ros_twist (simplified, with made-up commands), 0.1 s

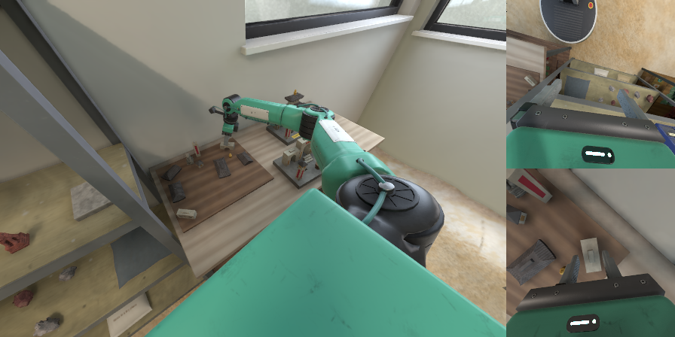R 737 -414 912, 18 17 -97, 70 -72 0, 44. L 316 279 1222, 0 0 -100, 0 100 0, 110. Base. Head -41 48. Camera 114 -52 1478, 50 -44 -75, -66 -75 0

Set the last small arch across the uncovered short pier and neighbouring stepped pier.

right_twist: {linear: {x: -0.005, y: 0.011, z: -0.051}, angular: {x: 0.00, y: 0.00, z: 0.00}}
right_gripper: {position: 0.044}
left_twist: {linear: {x: 0.000, y: 0.000, z: 0.000}, angular: {x: 0.00, y: 0.00, z: 0.00}}
left_gripper: {position: 0.110}
cmd_vel: {linear: {x: 0.000, y: 0.000}, angular: {z: 0.00}}
head: {pan: 0.00, tilt: 0.00}
